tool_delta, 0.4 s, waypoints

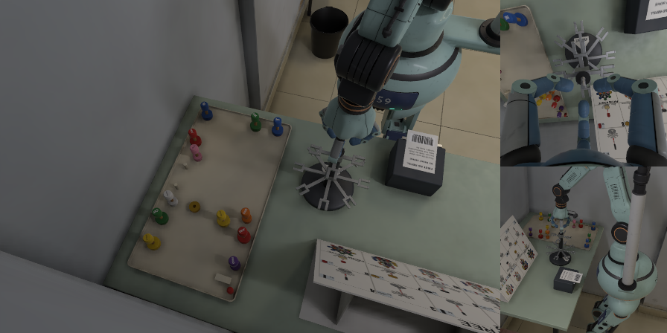R 149 665 383, 0 100 1, 55 1 -83, 34, tips 0 -25 133, 22 12 132, -22 13 132. Base. Camera 1677, -6 89 45, 100 7 0

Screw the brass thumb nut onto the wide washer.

R500500482500500500501t500499499i501501500m500500500 B500500500
